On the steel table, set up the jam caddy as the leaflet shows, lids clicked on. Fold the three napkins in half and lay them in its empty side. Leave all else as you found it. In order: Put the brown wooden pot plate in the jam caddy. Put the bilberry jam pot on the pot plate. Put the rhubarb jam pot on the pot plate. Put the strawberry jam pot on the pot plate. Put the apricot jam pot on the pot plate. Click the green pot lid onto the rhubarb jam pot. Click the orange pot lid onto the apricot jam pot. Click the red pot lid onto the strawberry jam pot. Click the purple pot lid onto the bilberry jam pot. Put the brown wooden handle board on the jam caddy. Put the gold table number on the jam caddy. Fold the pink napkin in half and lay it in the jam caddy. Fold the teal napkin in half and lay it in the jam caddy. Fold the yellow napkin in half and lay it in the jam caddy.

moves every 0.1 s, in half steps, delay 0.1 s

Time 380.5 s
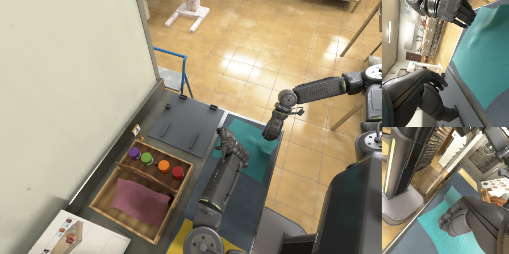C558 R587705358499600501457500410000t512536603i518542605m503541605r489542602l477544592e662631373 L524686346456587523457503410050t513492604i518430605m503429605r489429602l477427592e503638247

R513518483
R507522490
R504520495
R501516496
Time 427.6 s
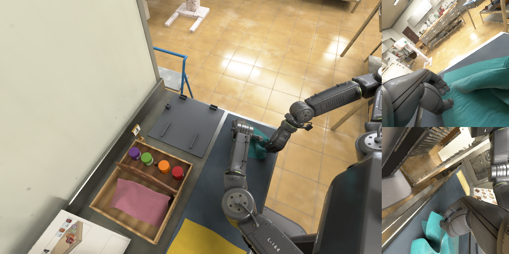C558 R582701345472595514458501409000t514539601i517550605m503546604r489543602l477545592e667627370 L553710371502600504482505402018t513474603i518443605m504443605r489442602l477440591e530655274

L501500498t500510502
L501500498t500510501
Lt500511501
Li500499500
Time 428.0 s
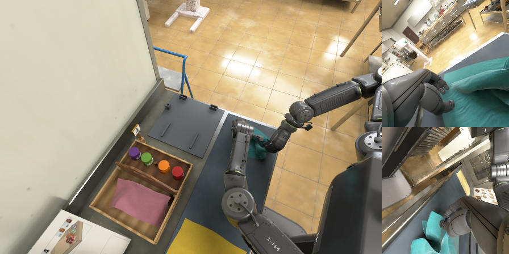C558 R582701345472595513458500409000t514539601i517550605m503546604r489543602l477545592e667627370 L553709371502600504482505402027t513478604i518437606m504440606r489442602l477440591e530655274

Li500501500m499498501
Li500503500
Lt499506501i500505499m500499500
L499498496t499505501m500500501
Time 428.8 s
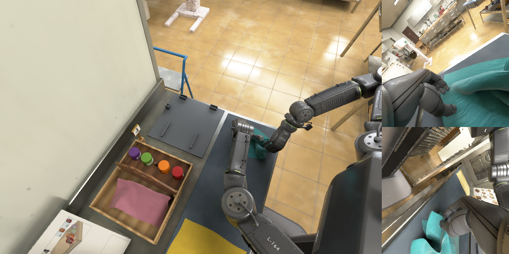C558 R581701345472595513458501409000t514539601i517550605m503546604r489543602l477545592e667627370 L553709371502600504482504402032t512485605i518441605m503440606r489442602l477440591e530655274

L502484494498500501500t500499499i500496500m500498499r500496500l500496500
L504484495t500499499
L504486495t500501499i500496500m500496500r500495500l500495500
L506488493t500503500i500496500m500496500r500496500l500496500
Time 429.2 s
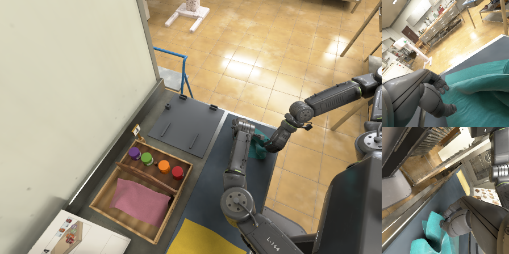C558 R582701345472595513458501409000t514539601i517550605m503546604r489543602l477545592e667627370 L553707370501600503482503402032t512484605i518439605m503439605r489439602l477437591e529654274

L505490489t500504500i500496500m500496500r500496500l500496500
L508492488t500504500i500495500m500495500r500495500l501496500
L507496490t500503500
L507504496l500498500
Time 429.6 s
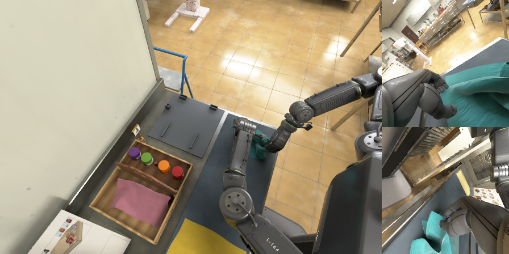C558 R582701345472595514458501409000t514539601i517550605m503546604r489543602l477545592e667627370 L554705369501600503482503402042t512488604i518433605m503433605r489433602l477431591e528653273

L506512500
L505516504
L503518505
L503516503
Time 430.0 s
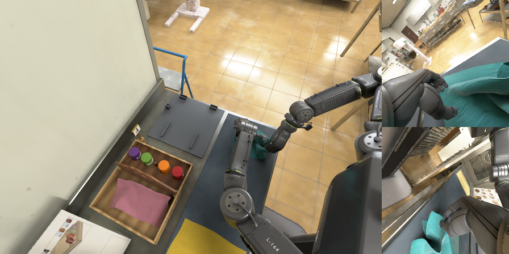C558 R582701345472595514458501409000t514539601i517550605m503546604r489543602l477545592e667627370 L555707370501600503482503402044t512489604i518432605m503432605r489431602l477430591e530654274

L501514502
L502508501
L501506498
hold
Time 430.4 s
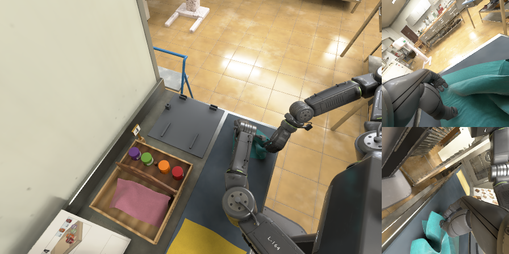C558 R582701345472595514458501409000t514539601i517550605m503546604r489543602l477545592e667627370 L555709370501600503482503402045t512489604i518432605m503432605r489431602l477430591e531655275

hold
Lt501497500i500502500m500501500r500504500l500504500
Lt501487499i500507500m500503500r500506500l500506500
Lt502477496i500511499m501506499
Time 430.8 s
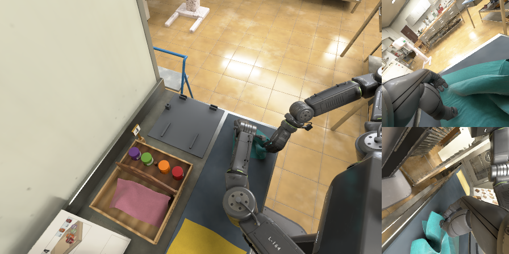C558 R582701345472595514458501409000t514539601i517550605m503546604r489543602l477545592e667627370 L555709370501600502482503402043t512489604i518434605m503433605r489434602l477433591e531655275

Lt502474494i500512498m501507498r500504500l500503500
Lt502482496m500507499r500505500l500504500
Lt499512502i500495501m500501501r500501500l500499500
Lt499521505i500487502m499496502r500495500l501495500
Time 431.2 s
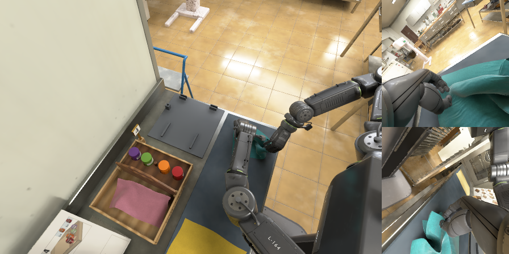C558 R582701345472595513458500409000t514539601i517550605m503546604r489543602l477545592e667627370 L555710371501600503482503402015t514469601i518444604m503438604r489440602l476437591e531655275

Li500489502m500494502l501495500
Lt499512501i500492500m500494501r500495500l500496500
Lt499509501i500499500m500497501r500499500l500501500
Lt499510501i500502500r500501500l500501500
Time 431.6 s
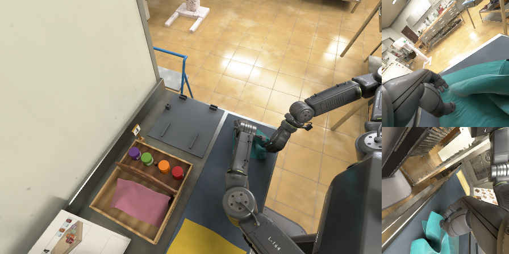C558 R582701345472595514458501409000t514539601i517550605m503546604r489543602l477545592e667627370 L555710370501600503482503402035t513481604i518433605m503434605r489434602l477432592e531655275

Lt499510501m500499501
Lt499510501
Lt500503500m500499500r500503500l500502500
Lt500494499i500504499m500502499r500506500l500506500
Lt501486497i500508499m500505499l500505500
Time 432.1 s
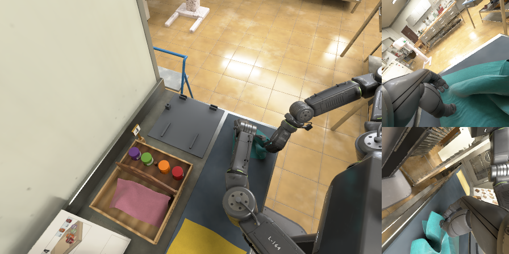C558 R582701345472595514458501409000t514539601i517550605m503546604r489543602l477545592e667627370 L555710370501600503482503402035t513482604i518436605m503435605r489437602l477435592e531655275

Lt502478494i500511498m500507498
Lt501481495m500506499r500502500l500502500
Lt499512502i500496501m500501501r500497500l500497500
L501500496t498518505i500493502r500498500l500498500
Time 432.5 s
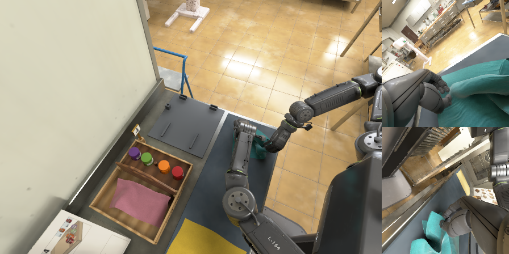C558 R582701345472595513458500409000t514539601i517550605m503546604r489543602l477545592e667627370 L555710371501600503482503402011t514466600i518445604m503440604r489441602l477439592e531655275

Li500492502r500498500
Li500493501
Lt500506501
Lt500507501m500499501
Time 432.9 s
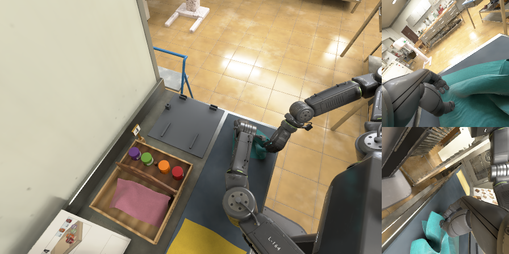C558 R582701345472595514458501409000t514539601i517550605m503546604r489543602l477545592e667627370 L555710370501600503482503402027t513478604i518437606m503439605r489439602l477437592e531655275

Lt500506501i500500501m500501501r500501500l500502500
Lt500504501i500499500m500500501r500502500
Lt501493499i500506499m500502500r500505500l500505500
Lt501483495i500510497m500505498r500505500l500505500
Lt501485496i500509498
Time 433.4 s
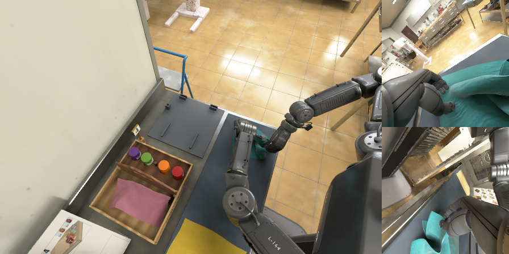C558 R582701345472595514458501409000t514539601i517550605m503546604r489543602l477545592e667627370 L555710370501600503482503402020t513474603i518442605m503440605r489443602l477441592e531655275

Lt500507501i500499500m500501500r500497500l500497500
Lt499512503i500497501m500500501r500498500l500498500
Lt499512503m500501501
Li500499501m500501501
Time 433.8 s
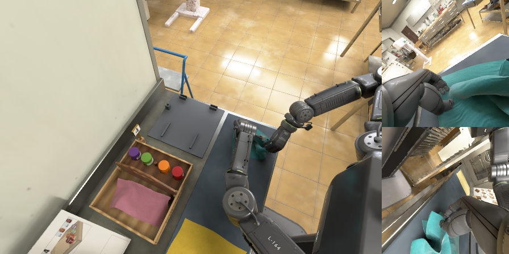C558 R582701345472595514458501409000t514539601i517550605m503546604r489543602l477545592e667627370 L555710371501600503482503402021t513476604i518442605m503442605r489442602l477440592e531655275

Lt500506502
Lt500504501r500502500l500502500
Lt500499500i500501500m500501500r500505500l500505500
Lt501484495i500509497m500505498r500505500l500505500
Lt503473489i499515495m500508497
Lt503474488i499514495m500509497
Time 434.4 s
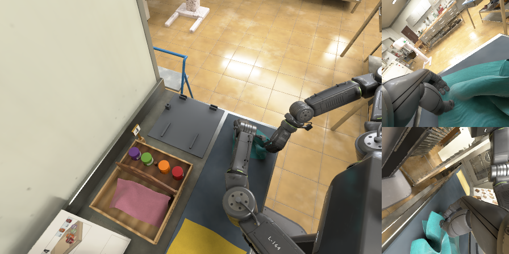C558 R582701345472595514458501409000t514539601i517550605m503546604r489543602l477545592e667627370 L555710370501600503482503402011t513468602i518447604m503443604r489446602l477445592e531656275

Lt499514504i500494502m500499501r500497500l500497500
Li501492503m500495503
Li501491503
Li501492503
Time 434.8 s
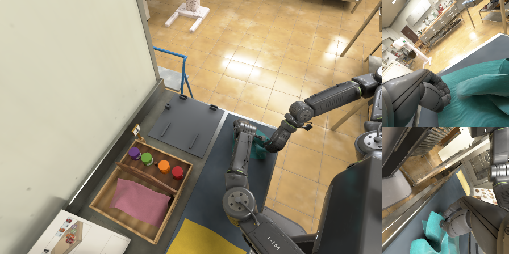C558 R582701345472595514458501409000t514539601i517550605m503546604r489543602l477545592e667627370 L555710370501600503482503402012t513471603i517447604m503446604r489444602l477443592e531655274

Lt500506501i501493502m500497501
Lt500506501m500497501
L501500498m500497501
Lt500505501m500497501
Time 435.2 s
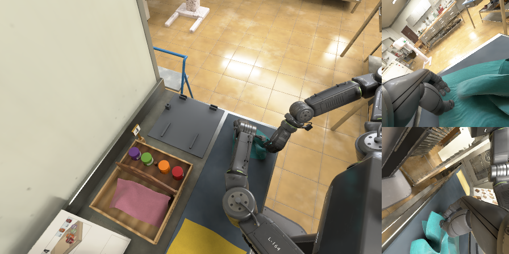C558 R581701345472595514458501409000t514539601i517550605m503546604r489543602l477545592e667627370 L555710370501600503482503402018t513476604i518445606m503445605r489444602l477442592e531655275

Li500494501
L501500498
hold
Lt500506501i500493500m500496501r500497500l500497500
L501498498t500512500i500487499m500489500r500492500l500491500
L501496496t499507500i500493499m500494500r500497500l500497500
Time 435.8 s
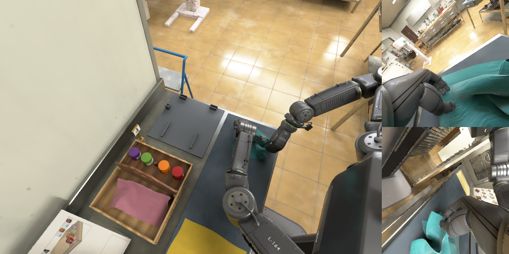C558 R582701345472595514458501409000t514539601i517550605m503546604r489543602l477545592e667627370 L555709370501600503482503402029t513481605i518437606m503441606r489441602l476439592e531655275

L501494496502500501500t499512499i500495499m500490499r500494500l500494500
L501490496502500499500t500503500i500505500m500497500r500500499l501500500
L501486496t501486498m500503499r500502500l501502500
L501486496502500499500t502472494i499511498m500510498
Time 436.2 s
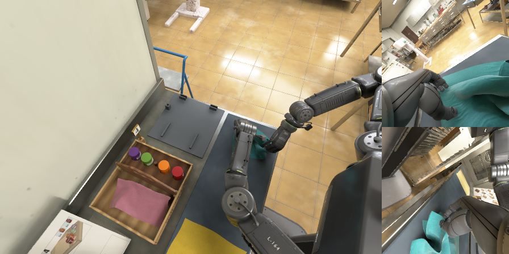C558 R582701345472595514458501409000t514539601i517550605m503546604r489543602l477545592e667627370 L555708370502600504482504402039t512486604i518436605m503434605r489438602l477436592e530655274

L500486494t500496500i500503500m500504500r500501500l500501500
L500488494504500499500i500499500m500499501
L498492491t499513503r500499500
L501496490505500497500t500507501r500498500l500498500
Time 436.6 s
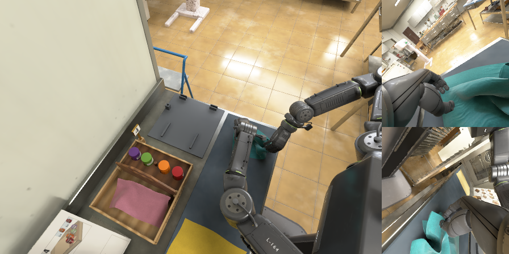C558 R582701345472595513458501409000t514539601i517550605m503546604r489543602l477545592e667627370 L555706370502600505482506402030t512481604i518438605m503437605r489439602l477437592e529655273

L501498490505500497500t500506500i500496500m500497500r500495500l500495500
L501502490t500505500r500495500
L500508494502500499500
L501514496
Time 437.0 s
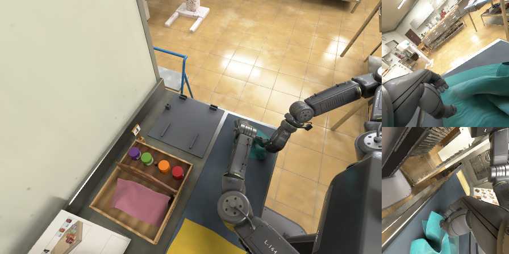C558 R582701345472595514458501409000t514539601i517550605m503546604r489543602l477545592e667627370 L555707369503600508482508402039t512486604i518435605m503435605r489434602l477433592e527656271

L501514498
L502512499
L503510497
L503506497
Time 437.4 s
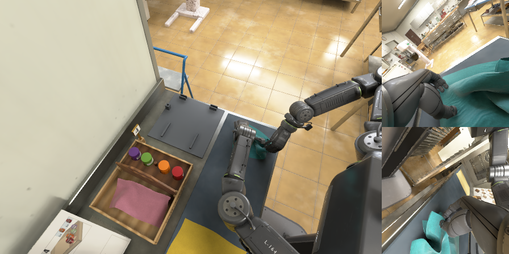C558 R582701345472595514458501409000t514539601i517550605m503546604r489543602l477545592e667627370 L555709369504600508482508402040t512487604i518435605m503434605r489434602l477433592e528657271

L501506496t501500500
hold
hold
L501504498498500501500t502501501
L501504498493500504500
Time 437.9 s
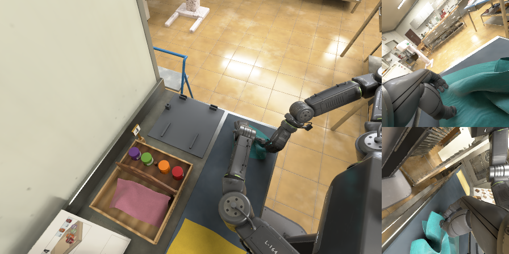C558 R582701345472595514458501409000t514539601i517550605m503546604r489543602l477545592e667627370 L555709369504600507482508402039t511487604i518435605m503434605r489434602l477433592e528657272

L502502501490500505500t503501501
L502500499488500507500
L502500499
hold
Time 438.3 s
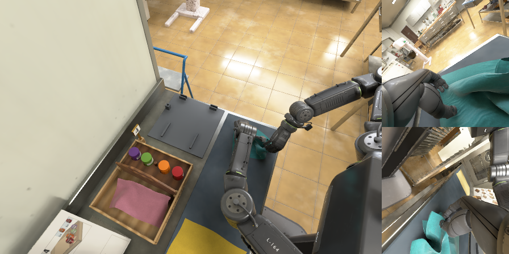C558 R582701345472595513458501409000t514539601i517550605m503546604r489543602l477545592e667627370 L555709369501600501482501402040t513487605i518435605m503435605r489434602l477433592e531655274

hold
Lt499500499
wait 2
Lt499496500i500502500m500501500r500504500l500504500
L500500500t500486498i500507499m500503499r500506500l500506500
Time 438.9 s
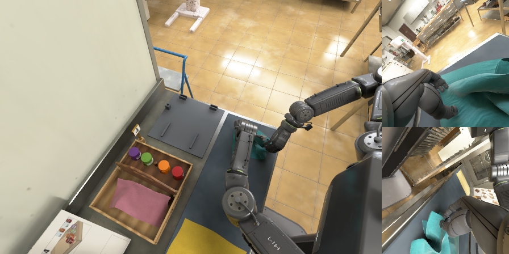C558 R582701345472595514458501409000t514539601i517550605m503546604r489543602l477545592e667627370 L555709369500600500482500402040t513487604i518435605m503434605r489434602l477433592e531655275

L501500502t500499500i500501500m500501500r500503500l500503500
Lt500490499i500505500m500504500r500504500l500504500
L501498502t500502501i500500501m500501501r500501500l500501500
L501498502t500499501i500503501m500504501r500502500l500502500
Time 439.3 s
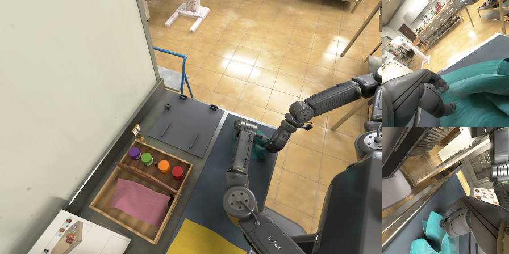C558 R582701345472595514458501409000t514539601i517550605m503546604r489543602l477545592e667627370 L555709370500600500482500402028t513479604i518439605m503437605r489439602l477438592e532655275

Lt500498500i500502500m500501500r500504500l500504500
L502500501t501484496i500509498m500504499r500505500
L502500501t500497500i500503500m500501500r500502500l500501500
Lt499505501i500499501m500502501r500498500l500498500
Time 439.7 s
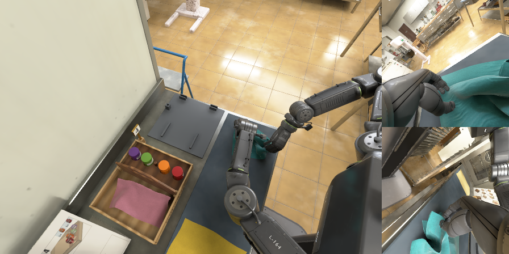C558 R582701345472595514458501409000t514539601i517550605m503546604r489543602l477545592e667627370 L555710371500600500482500402016t513472603i518445605m503441605r489444602l477442592e532655276

Lt499510502i500496501
Li500495501
Li500496500
Li500497500
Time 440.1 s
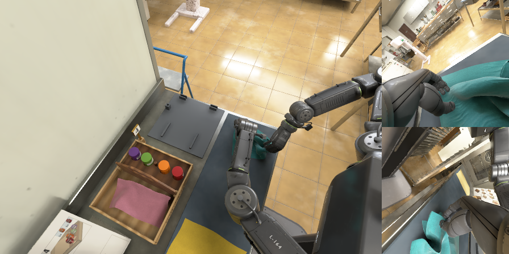C558 R582701345472595514458501409000t514539601i517550605m503546604r489543602l477545592e667627370 L555709371500600500482500402025t512480605i518442606m503442605r489441602l477440592e533655276

L501498496t500499500i500498500
L499494496
L499490496t500497500i500501500m500501500r500505500l500504500
L499484496t501492498i500505499m500503499r500507500l500506500
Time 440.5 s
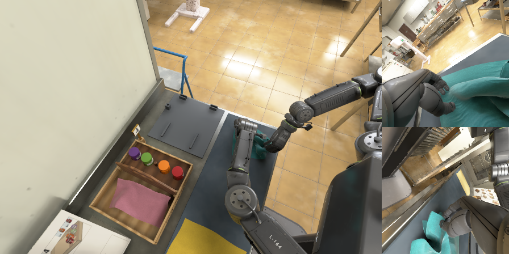C558 R582701345472595513458501409000t514539601i517550605m503546604r489543602l477545592e667627370 L555709371500600500482500402025t512479605i518440606m503442606r489441602l477440592e532655276

L500482494t500497500i500505500m500503500r500503500l500503500
L498480491t500496499i500503499m500502499r500503500l500504500
L496484486t500502501i500501500m500502500r500501500l500502500
L495490482t500501500m500501500r500503500l500503500
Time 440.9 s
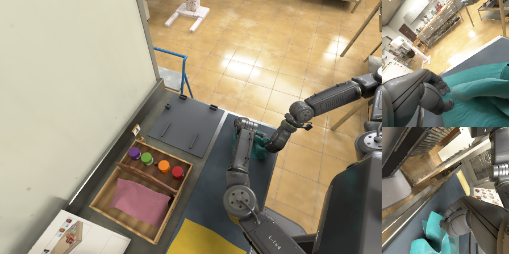C558 R582701345472595513458501409000t514539601i517550605m503546604r489543602l477545592e667627370 L555706370500600500482500402017t513474604i518445605m503445605r489447602l476445592e530653275

L496494478t500496499i500503500m500501500r500503500l500503500
L495496476t500499500i500501500m500502500
L495496474t500497500i500504500m500505500r500504500l500504500
L495496474t500498501e479494486
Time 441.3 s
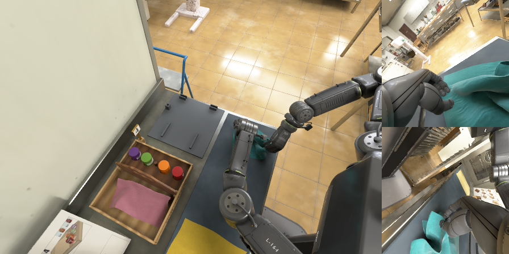C558 R581701345472595513458501409000t514539601i517550605m503546604r489543602l477545592e667627370 L554705367500600500482500402014t513473604i518447605m503447605r489450602l476448592e527654272

L496498478i500504500m500505500r500506500l501506500
L497500482t500497500i500504500m500505500r500506500l501506500
L498502487t500496500i500504500m500505500
L500504492t500495500i500504500m500505500
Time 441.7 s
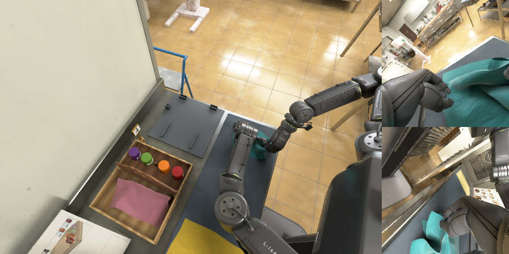C558 R582701345472595514458501409000t514539601i517550605m503546604r489543602l477545592e667627370 L553705364500600500482500402006t513470604i518451605m503453605r489456603l477455592e524653270

Li500504500m500505500
Lt500495500i500504500m500503500
Li500504500
Lt500495498i500502499m500502499
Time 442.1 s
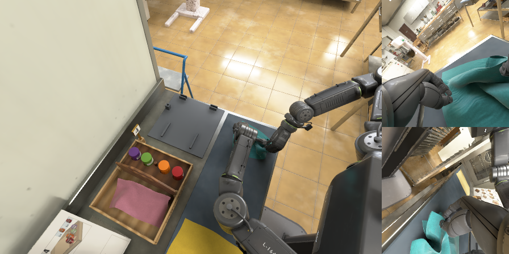C558 R582701345472595513458501409000t514539601i517550605m503546604r489543602l477545592e667627370 L553706363500600500482500402000t513466605i518455605m503458605r489458602l477456592e524653270

Lt501488495i499506497m500503498
hold
Lt500496499i500503499m500501499
L501500496m500501500
L501502496
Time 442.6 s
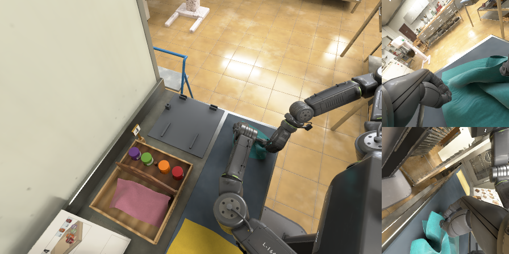C558 R582701345472595514458501409000t514539601i517550605m503546604r489543602l477545592e667627370 L553706363500600500482500402000t512463604i518455605m503459605r489458602l477456592e524653270

L501506496
L499508498
L501508498
L501510498
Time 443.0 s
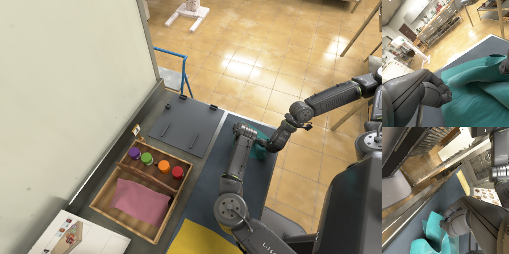C558 R582701345472595514458501409000t514539601i517550605m503546604r489543602l477545592e667627370 L553707363500600500482500402000t512464604i518456605m503459605r489458602l477456592e524654270

L501508496
L501508496
hold
L501504496
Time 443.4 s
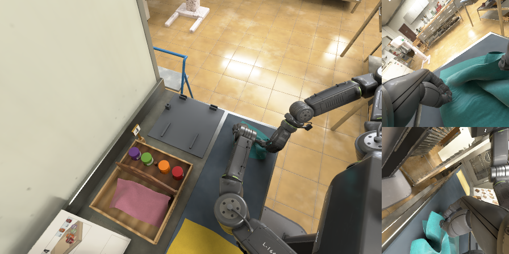C558 R582701345472595514458501409000t514539601i517550605m503546604r489543602l477545592e667627370 L553709363500600500482500402000t512464604i518456605m503459605r489458602l477456592e525655270

hold
hold
Lt501494498i499504499m501503499r500504500l500504500
Lt502487495i499508497m501504498
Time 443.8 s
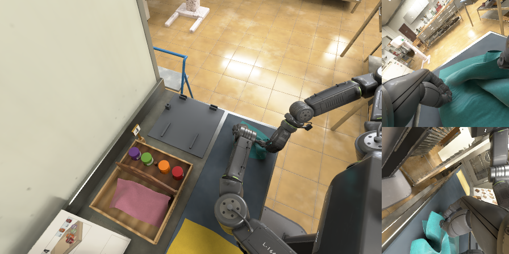C558 R582701345472595514458501409000t514539601i517550605m503546604r489543602l477545592e667627370 L553710363500600500482500402000t512464604i518456605m503459605r489458602l477456592e525655270

Lt502483492i499510496m501505497
hold
L500498500m500505498
L501498502t502486494
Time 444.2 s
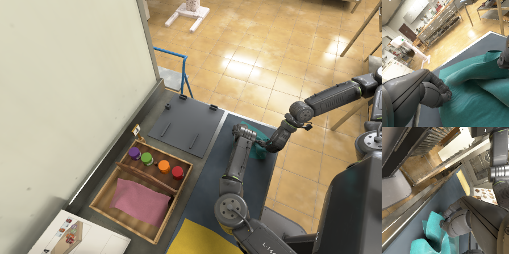C558 R582701345472595514458501409000t514539601i517550605m503546604r489543602l477545592e667627370 L553710363500600500482500402000t513461603i518456605m504460605r489461602l477460592e525655270

L503498505
L505498506
L504498507
L502498507
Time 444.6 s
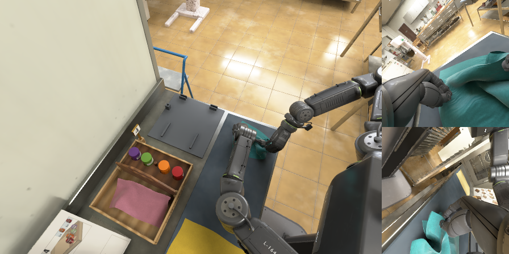C558 R582701345472595514458501409000t514539601i517550605m503546604r489543602l477545592e667627370 L553710365500600500482500402000t512461603i518456605m503460605r489462602l477460592e526655271

L500498506
L502498507
L502498507
L502498507
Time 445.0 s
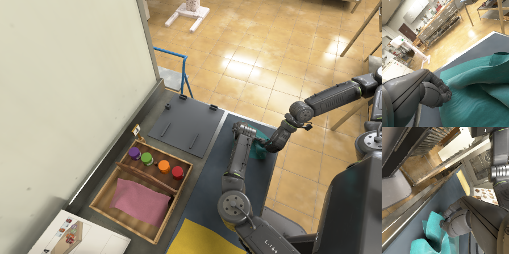C558 R582701345472595514458501409000t514539601i517550605m503546604r489543602l477545592e667627370 L553710366500600500482500402000t512461603i518456605m503460605r489462602l477460592e527655272

L502498507
L502498507
L502498507
L504498507
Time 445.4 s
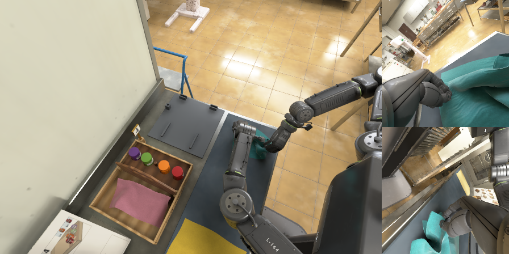C558 R582701345472595514458501409000t514539601i517550605m503546604r489543602l477545592e667627370 L554709368500600500482500402000t512461603i518456605m503460605r489462602l477460592e529655274

L502498507
L503498505
L503498505
L502498507
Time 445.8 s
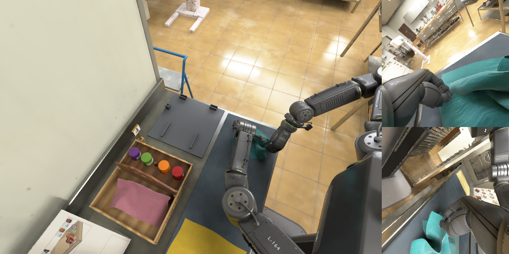C558 R582701345472595514458501409000t514539601i517550605m503546604r489543602l477545592e667627370 L554709370500600500482500402000t512461603i518456605m503460605r489462602l477460592e531655275

L503498505
hold
hold
hold
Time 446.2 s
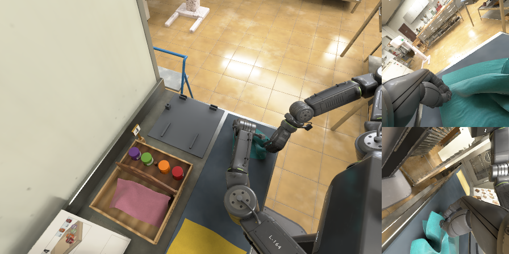C558 R582701345472595514458501409000t514539601i517550605m503546604r489543602l477545592e667627370 L554709371500600500482500402000t512461603i518456605m503460605r489462602l477460592e532655276

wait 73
R501492498e500494500 L501492498e503490503
R501478498e500482500 L501478498e503478503
R501462496e500464500 L501462498e503462503
R501448496e500452500 L501446496e501452502
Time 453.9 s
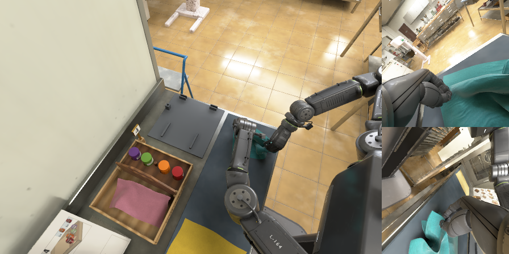C558 R582698345472595513458500409000t514539601i517550605m503546604r489543602l477545592e667624370 L554707371500600500482500402000t512461603i518456605m503460605r489462602l477460592e532652276

R501438496e502446499 L501438496e499444502
R501440496e502448499 L501440496e501446502
R499444496e500450500 L501444496e503448503
R499444496e500448500 L501444496e504448501
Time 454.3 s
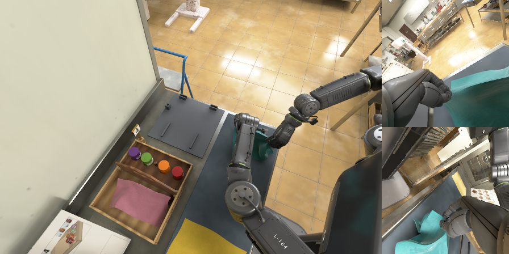C558 R582688345472595514458501409000t514539601i517550605m503546604r489543602l477545592e668615370 L554697371500600500482500402000t512461603i518456605m503460605r489462602l477460592e532642276

R501444498e498446501 L501444496e504446501
R501442498e500444500 L501444496t502488495i499509497m500502498r500496500l500496500e503444503
R501444496e500446500 L501444496t501498499i500503499m500500499e503446503
R501448496e498450501 L501446496t500500499i500502499m500499499r500497500e503448503
